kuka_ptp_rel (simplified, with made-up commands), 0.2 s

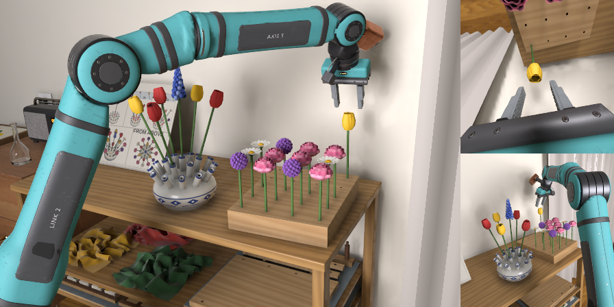R joints -41 22 70 15 70 -41, 689 624 264, 7 40 -91, -98 18 0, 50. Base. Camera 740 -611 570, -28 90 -34, 96 28 -6

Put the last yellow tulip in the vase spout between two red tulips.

PTP_REL {A1 0.02, A2 -0.11, A3 1.68, A4 0.17, A5 -1.50, A6 -0.47}
